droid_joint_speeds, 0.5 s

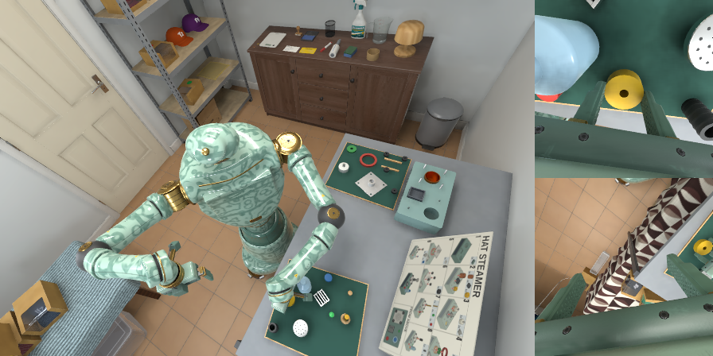R joints 127 54 -93 113 -111 128 -164, 408 -244 282, 0 0 -100, 0 100 0, 110. L joints 86 9 -86 76 113 -108 -35, 515 7 37, -1 0 -100, 70 -72 0, 49. Torso joints 318. Base. Camera 698 72 1072, -58 4 -81, 34 92 -19

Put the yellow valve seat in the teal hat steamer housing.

[0.00, 0.00, 0.00, 0.00, 0.00, 0.00, 0.00, 0.00, 0.10, 0.01, 0.01, 0.04, 0.13, -0.08, 0.06, 0.61, 0.000, 0.000, 0.000, 0.000]
